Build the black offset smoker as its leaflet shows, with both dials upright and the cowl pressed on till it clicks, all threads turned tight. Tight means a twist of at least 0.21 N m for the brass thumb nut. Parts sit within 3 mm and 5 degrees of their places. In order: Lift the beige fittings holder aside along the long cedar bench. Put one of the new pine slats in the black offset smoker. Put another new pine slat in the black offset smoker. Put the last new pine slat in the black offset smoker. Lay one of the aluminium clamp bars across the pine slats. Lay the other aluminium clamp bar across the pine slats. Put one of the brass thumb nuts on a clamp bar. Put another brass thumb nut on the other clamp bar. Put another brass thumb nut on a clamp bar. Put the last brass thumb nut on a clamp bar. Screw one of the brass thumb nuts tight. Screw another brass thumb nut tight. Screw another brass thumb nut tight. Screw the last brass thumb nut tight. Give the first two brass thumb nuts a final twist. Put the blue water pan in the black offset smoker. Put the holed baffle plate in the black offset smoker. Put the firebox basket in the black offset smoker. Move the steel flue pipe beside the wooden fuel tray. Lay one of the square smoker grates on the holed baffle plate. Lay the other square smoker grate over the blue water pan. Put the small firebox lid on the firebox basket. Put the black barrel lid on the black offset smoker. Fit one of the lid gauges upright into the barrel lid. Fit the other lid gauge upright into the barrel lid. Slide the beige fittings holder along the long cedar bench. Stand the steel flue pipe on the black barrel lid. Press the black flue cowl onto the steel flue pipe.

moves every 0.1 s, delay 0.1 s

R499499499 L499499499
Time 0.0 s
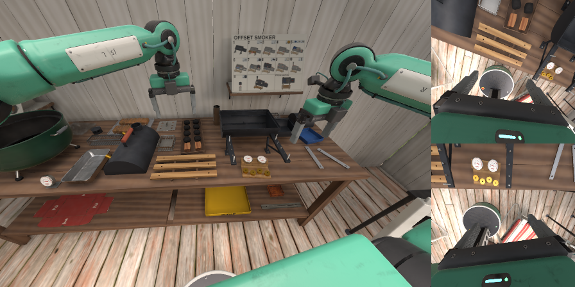C541 R575572340500600500597500525110e647537287 L463562364500600500597500526110e397520300 E485541

E510500
E534501
E561501
E577502
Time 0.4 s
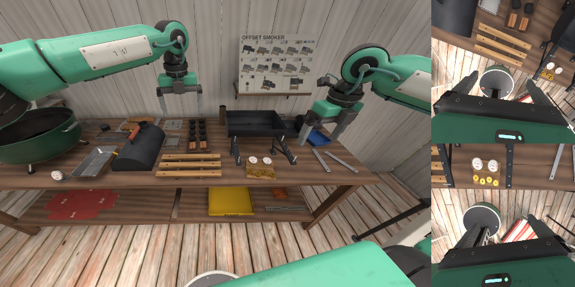C541 R583572334500600500598500518110e651537276 L473562366500600500598500519110e403520308 E490541

L499499498 E570502
E545501
hold
hold
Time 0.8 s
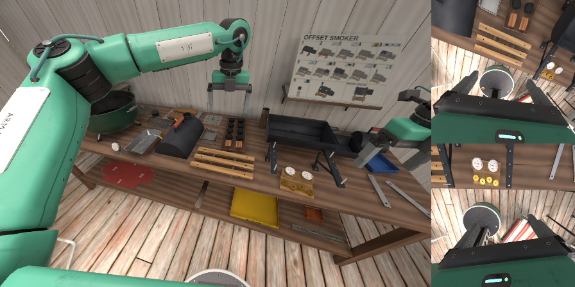C541 R608571308500600500600500491110e658536234 L511562368500600500600500492110e427520330 E505541

hold
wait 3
R499498498 L499498499
R499493498e500493501 L499493499e502495501
R499485499e500485501 L499485499e502487501
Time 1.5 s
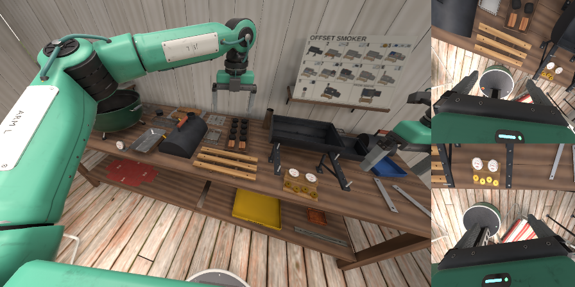C541 R609571307500600500599500490110e658537231 L513562368500600500600500490110e428519331 E506541

R499477499e499478502 L499478498e502480500
R498473499e499476502 L498474498e502479500
R498473499e499476502 L498473499e503479500
R499478499e500478502 L499478499e502481501
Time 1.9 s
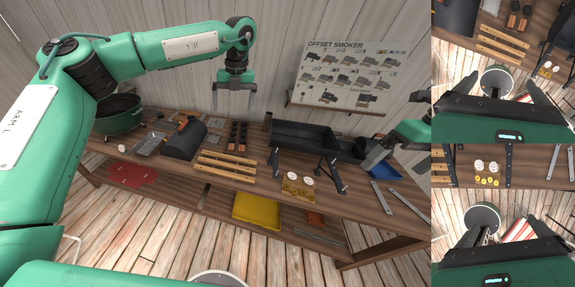C541 R609570307500600500599500490110e658536231 L513561368500600500600500490110e429519331 E506541

R500479499e500478501 L499480499e502480501
R499479499e500478501 L499480499e502480501
R499483499e500480501 L499483499e501482501
R499491499e500487501 L499491499e501490502
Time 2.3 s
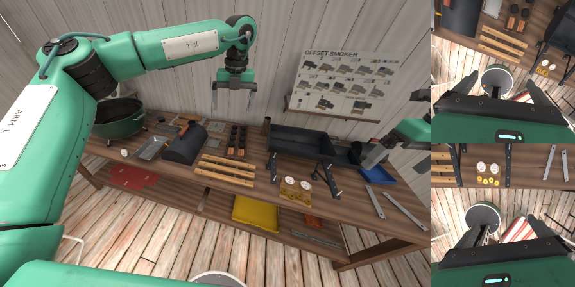C541 R609570307500600500599500490110e658536231 L513561368500600500600500490110e429519331 E506541

hold
hold
hold
hold
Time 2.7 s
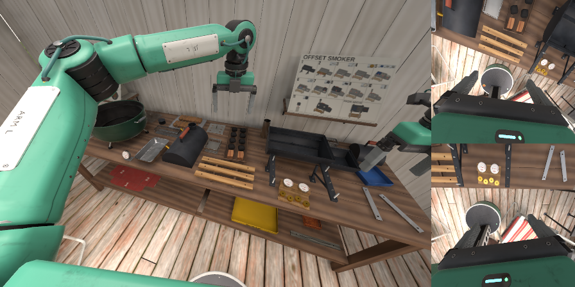C541 R609572307500600499599500490110e658537231 L513563368500600500600500490110e428520332 E506541

R498498498 L498498498
B504500494
B513501482
B524501468
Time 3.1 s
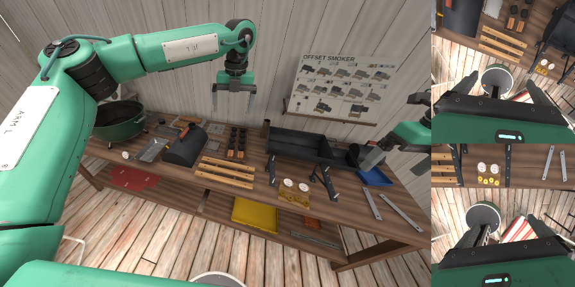C541 R609572307500600500599500490110e659537231 L513562368500600500600500490110e429520332 E506541

B535501454
B543501443
B549501434
B553500429
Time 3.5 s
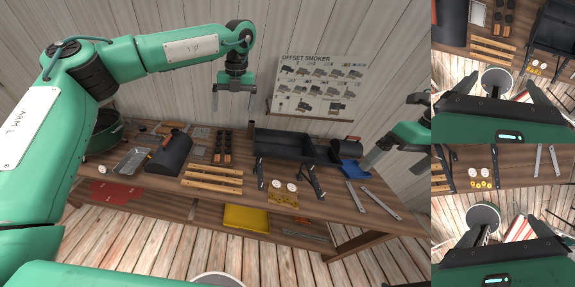C541 R609572307500600499599500490110e659537230 L513563368500600500600500490110e432520336 E506541

B555500427
B553500428
B550500432
B545501439
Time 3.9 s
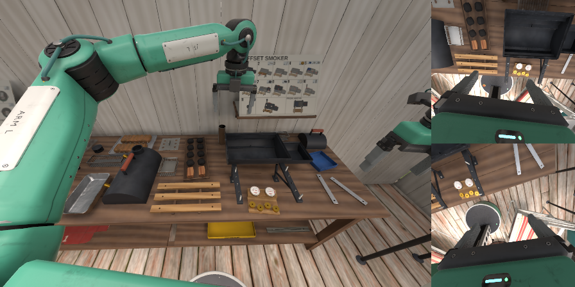C541 R609572306500600499599500490110e659537231 L513562368500600500600500490110e429520331 E506541

B537501449
B528501462
B517501477
hold
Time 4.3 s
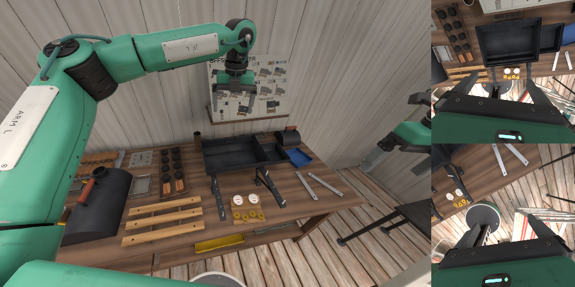C541 R609572306500600499599500490110e658537230 L513562367500600500600500490110e428519330 E506541

hold
hold
hold
hold
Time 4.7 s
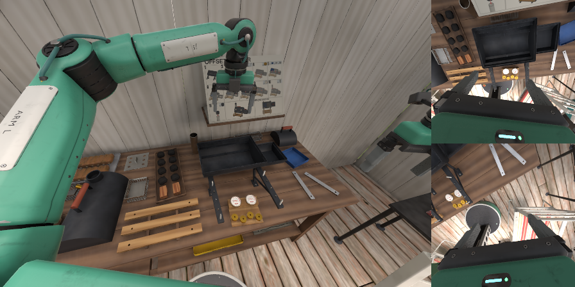C541 R609571306500600500599500490110e659537231 L513562368500600500600500490110e428520332 E506541

hold
hold
hold
hold
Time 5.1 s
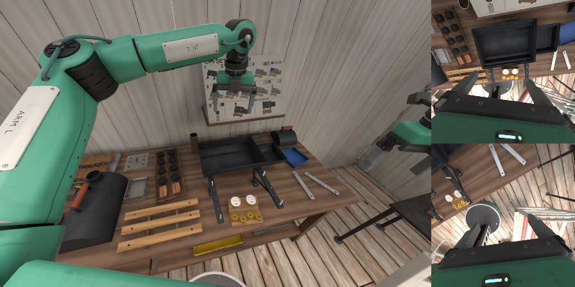C541 R609572306500600499599500490110e658537231 L513562368500600500600500490110e428520331 E506541

hold
R488510503500505500460e499499510
R475521507500511500460e498498520
R465529509500516500460e496493526
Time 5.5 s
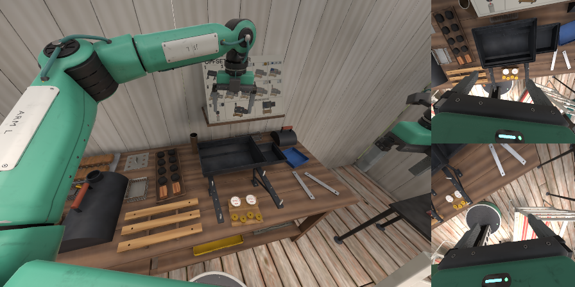C541 R607573307500600500599500487105e658537232 L513562368500600500600500490110e428520332 E506541

R460533511500518500473
R458535511500519500500e491488537
R458536511501520500500e489492541
R458537511501520501500e485491544
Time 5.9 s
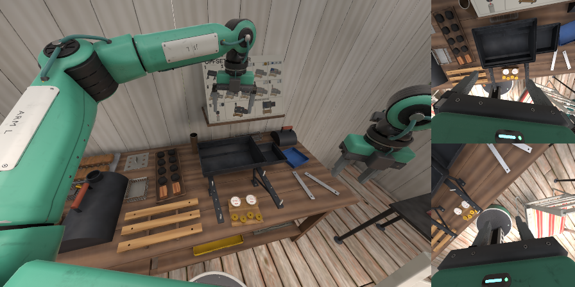C541 R592587312501600499593499462056e655532246 L513562368500600500600500490110e428520331 E506541

R458536512500520501500
R458536512500520501500
R457536512501520501500
R457536511501520500500e470496552
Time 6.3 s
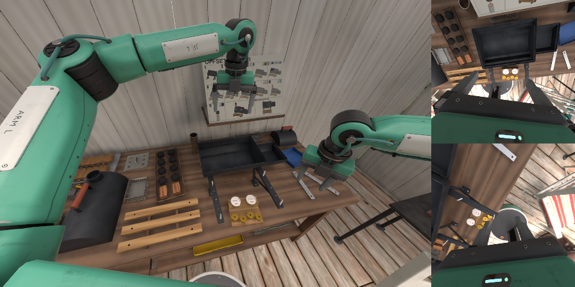C541 R575603318500600499577499437056e648528266 L513562368500600500600500490110e429520331 E506541

R458536511500520500500e466499552
R458536512500519500500e464505551
R458536512501519500500e463510548
R459536512501520500500e462514545
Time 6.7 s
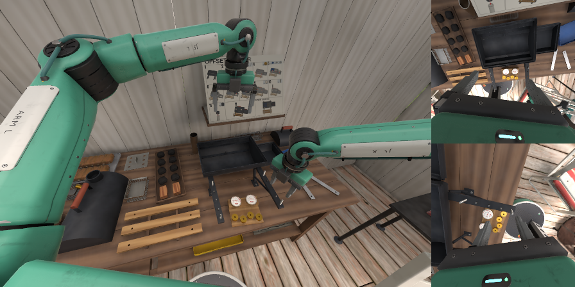C541 R555621324501600499553499415056e630529293 L513562368500600500600500490110e429520331 E506541

R459537512500520501500e460518542
R461538511500520501500
R465537510501519500500
R473532508501515500500
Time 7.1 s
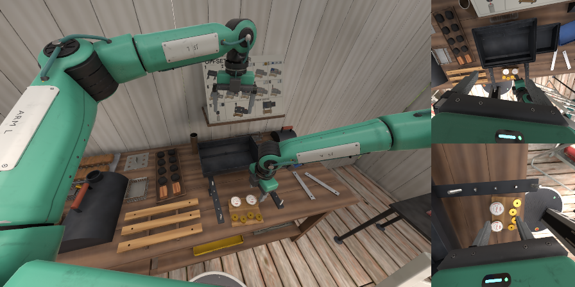C541 R540636328500600499530499405056e617536306 L513562368500600500600500490110e429520331 E506541

R481524506501511500500
R490513503501506500500
hold
hold
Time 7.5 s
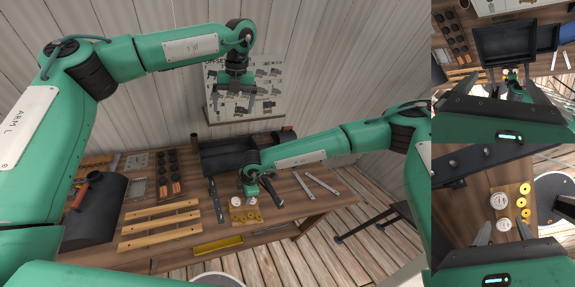C541 R531647331500600500513500401056e607543313 L513562367500600500600500490110e429520331 E506541

R501499499500500500500
R501501500
R502512501
R504524502
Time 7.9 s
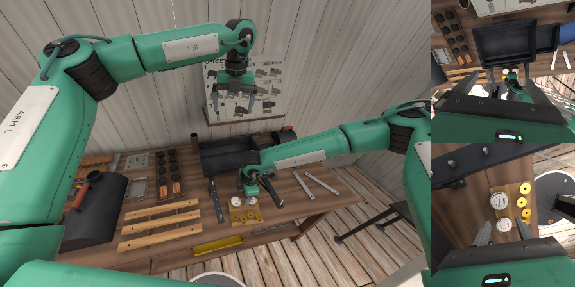C541 R532647331500600500513500401056e608543313 L513562367500600500600500490110e429520331 E506541

R504531501500500499500e493518506
R503531501
R501525499
R500517499e500520501
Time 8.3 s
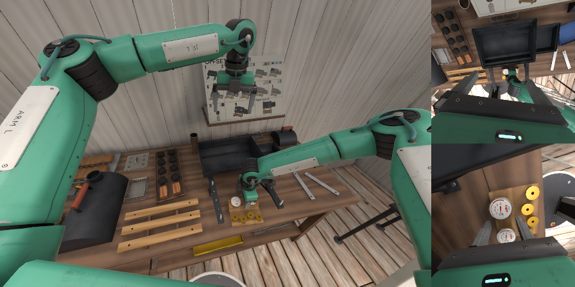C541 R534661332501600500513499401056e605552315 L513562367500600500600500490110e429520331 E506541

R500508499e503516499
R500502499e503506499
hold
R499499499500500500460
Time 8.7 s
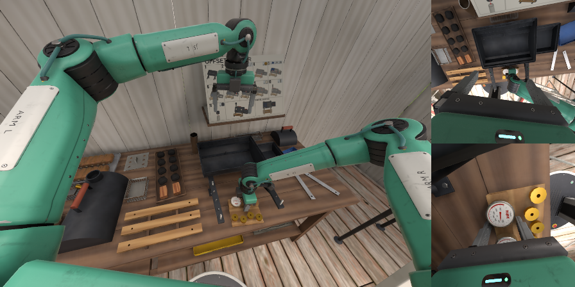C541 R534664332501600500513499401056e606556315 L513562367500600500600500490110e429520331 E506541

R499499499500500500460
R500499500500500500460
R500499500500500500490
R500499499500500500490
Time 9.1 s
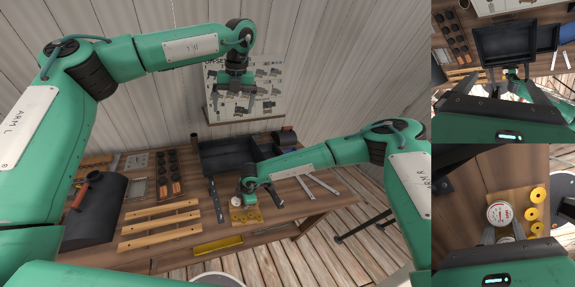C541 R534664332501600500513499401037e606556315 L513562367500600500600500490110e429520331 E506541

R500499499500500500490
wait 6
R500498498
hold
hold
R499498499
hold
R499495499
R499484499
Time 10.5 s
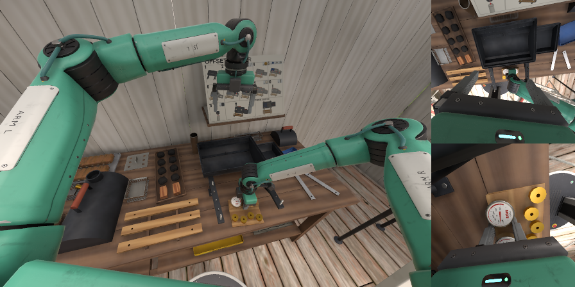C541 R534664332501600500513500401037e606556315 L513562367500600500600500490110e429520331 E506541

R500470499
R500456499
R500448500
R500445499e506468491
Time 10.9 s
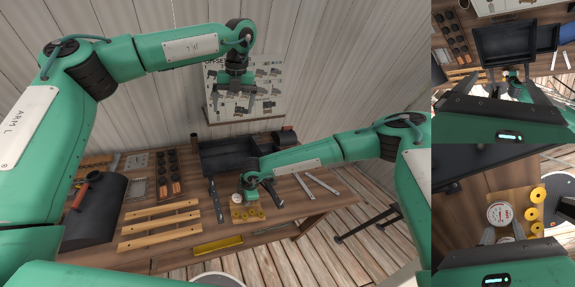C541 R534653332501600500513500401037e609549313 L513562367500600500600500490110e429519331 E506541

R500446499e508467489
R506447502e511471486
R513450504e515476483
R526459509e524483478
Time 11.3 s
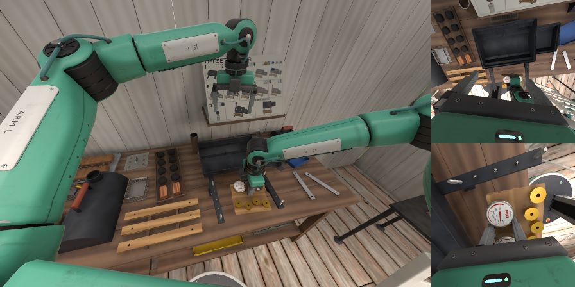C541 R535630332501600500513500401037e613535308 L513562367500600500600500490110e429520331 E506541

R537471512500500499500e528491476
R545483515e530499475
R548492516e529504476
R550497517e527507477
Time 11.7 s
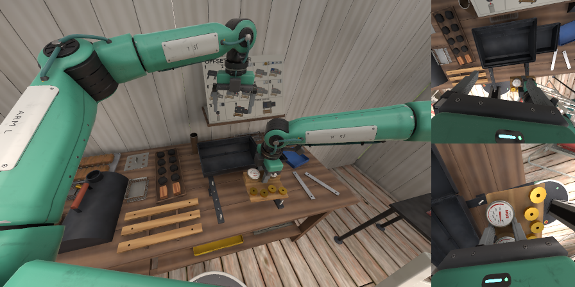C541 R549617337501600500513500401037e625530297 L513562367500600500600500490110e429520331 E506541

R550499517e524508478
R548502516e520510481
R546507515e516509484
R541518513
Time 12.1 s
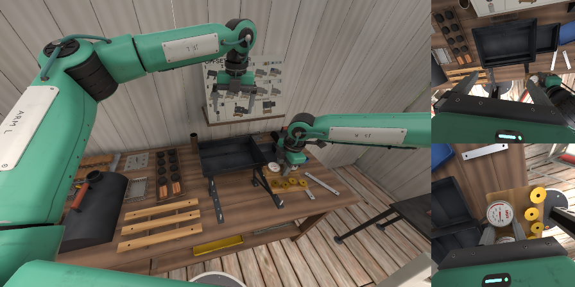C541 R570618344501600500513499401037e636533287 L513562367500600500600500490110e428520331 E506541

R532530511
R519542506
R508548502
R501549499
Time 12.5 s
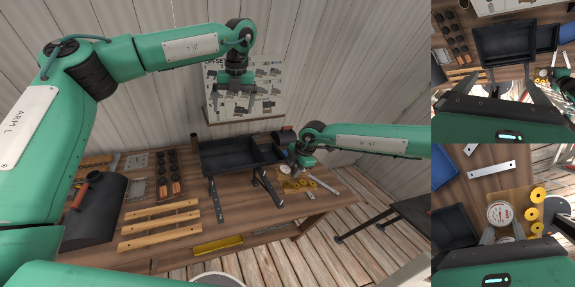C541 R585631349501600499513499401037e640540284 L513562368500600500600500490110e428520331 E506541

R498546499500500500500e495530512
R497537498e496527509
R499526498
R498512499
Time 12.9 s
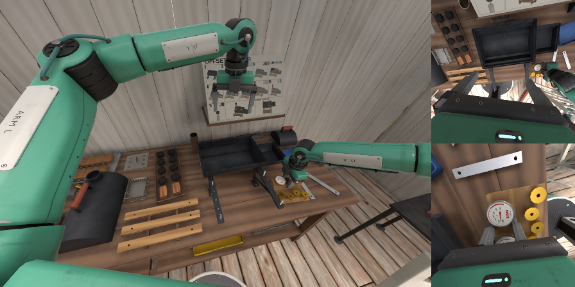C541 R586651349501600500513499401037e639552288 L513562367500600500600500490110e428519331 E506541

hold
hold
hold
hold
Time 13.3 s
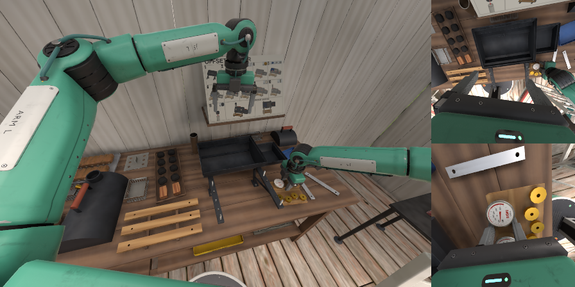C541 R586655349501600500513500401037e638554289 L513562367500600500600500490110e428520331 E506541

hold
hold
R498497499
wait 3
R499508497
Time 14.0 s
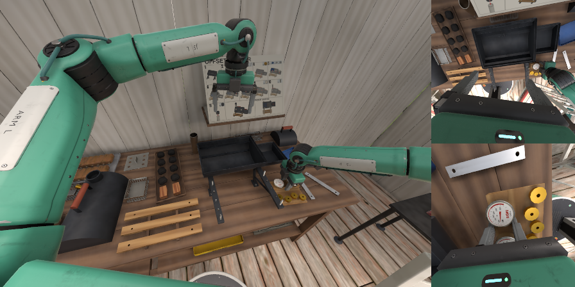C541 R585655349501600500513500401037e638554289 L513562367500600500600500490110e428520331 E506541

R499517496500501500500
R500518496
R500513497
R499509497
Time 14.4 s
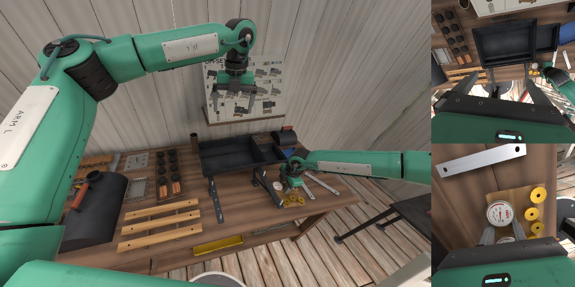C541 R586661349501600500512500401037e638557290 L513562367500600500600500490110e428520331 E506541

R499505498500501500500
R499501498
hold
R499500499
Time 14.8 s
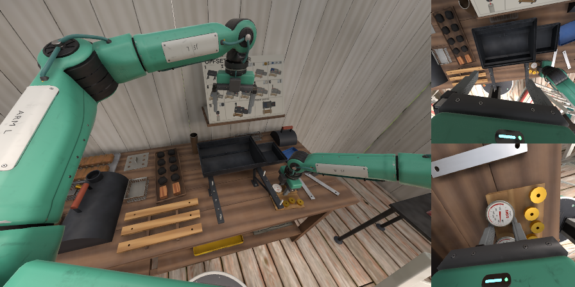C541 R586664348501600500511499401037e637559291 L513562367500600500600500490110e429520331 E506541

hold
R499498499500500500500
hold
hold
hold
R499497499
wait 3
R499498499499500500516
R499499499500500500500
hold
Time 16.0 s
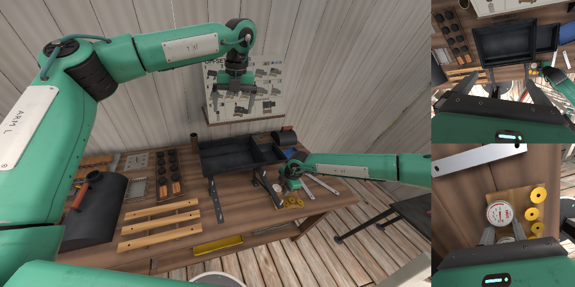C541 R586664348501600500511499401044e637559290 L513562367500600500600500490110e428520331 E506541

hold
L499500499500500500460
R500491499 L494506496500496500460
R500478499501500500500 L486515491500489500460
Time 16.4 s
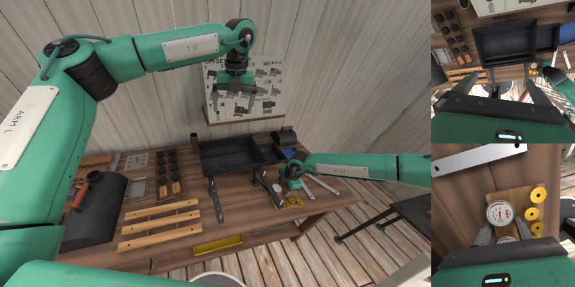C541 R586664348501600500511500401053e637559290 L513562368500600500600500490110e429520331 E506541

R500463496501502500500 L477525486500483500500
R501452492500505499500 L472533482500478500500
R504447489500506499500e510476484 L469537481500476499500
R505446488500506500500e510476482 L469538480500475500461
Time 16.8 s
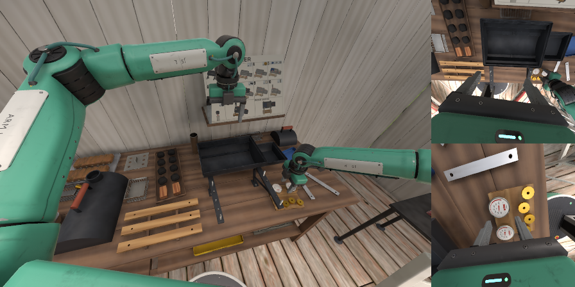C541 R586650347501600501508501400053e641553285 L505573363500600500599500514087e418523331 E506541

R505447487499506500500 L470537480500475500500
R505447486499506500500 L470537481499475500500
R505447485500506500500 L469538481499475500500e471512493
R505447486500506499500 L469538481500475500500
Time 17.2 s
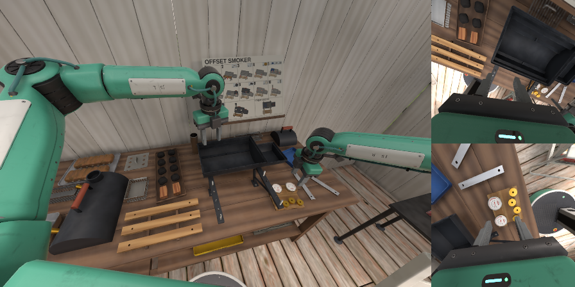C541 R589628342501600500499500400053e646544276 L492590355500600500587500549048e404528329 E506541

R505447486499507499500e505483483 L470537481500475500500
R505447486499507500500e504482483 L470537481500474500500
R505447486500506500500 L469537481500474500500
R505447485500506499500 L470538480500475499500
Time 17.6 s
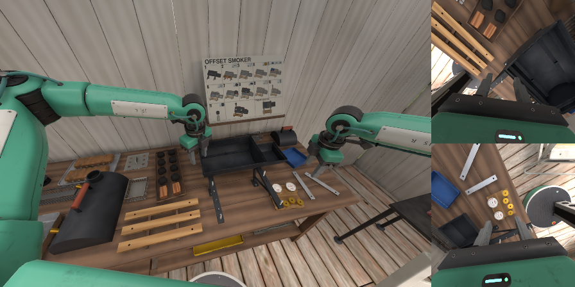C541 R591605336501600500489501401053e650536266 L480606347500600500563500578048e392533325 E506541

R505447485499506499500 L470538481500475500500
R504448486499506500500e500485488 L469538481500475500500
R505449487500506500500e499484488 L470537481500475500500
R505449486500506500500 L470537481500475500500
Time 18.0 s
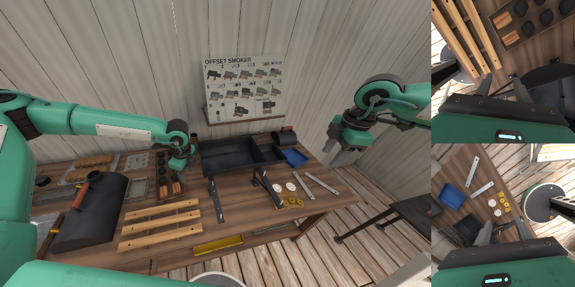C541 R593582330501600500480500402053e652531258 L467623339500600500530500596048e380541320 E506541

R504455488499505500500 L470537481500475500500e479517486
R503466491499504499500 L471536482500476500500
R501479494500503499500 L476531485500480500500
R500491497 L481524488500484500500
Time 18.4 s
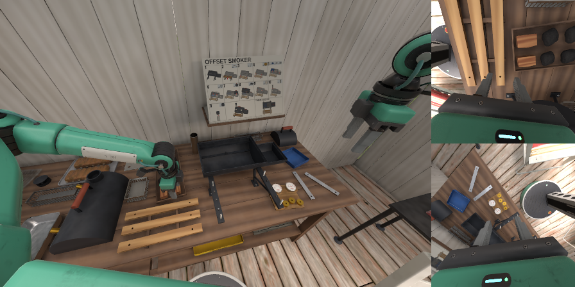C541 R595564325502600500473500404053e652526255 L454639331500600500493500600048e370549314 E506541

L488514492500490500500
L495505496500496500500
hold
hold
